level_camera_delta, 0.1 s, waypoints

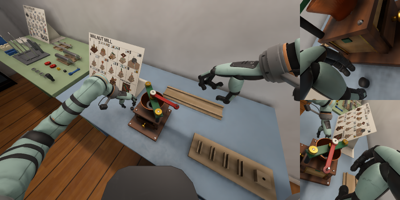R 168 216 181, -10 99 -7, -61 -1 79, 19, tips 14 17 91, 14 62 91, 5 37 62. L -116 460 308, 0 100 -1, -94 0 -34, 35, tips 13 -16 104, 18 -63 105, 4 -64 105. Base. Head 0 43. Camera 515, 0 80 60, 100 0 0

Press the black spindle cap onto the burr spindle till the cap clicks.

R540480480506482491501t499500500i500500500m500500500 L510514506501495500500t500499500i500500500m500500500 B500500500 E499499
